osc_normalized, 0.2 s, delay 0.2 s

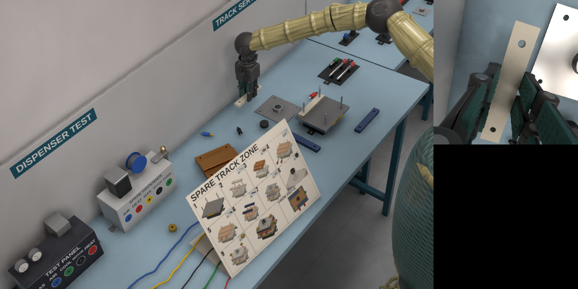R 958 -48 75, 5 1 -100, -98 -17 -5, 23. Base. Camera -333 952 1440, 60 -38 -70, -62 -78 -11

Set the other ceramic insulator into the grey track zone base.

[-0.197, -0.123, 0.158, 0.000, 0.000, 0.000, 1.00, 0.000, 0.000, 0.000]
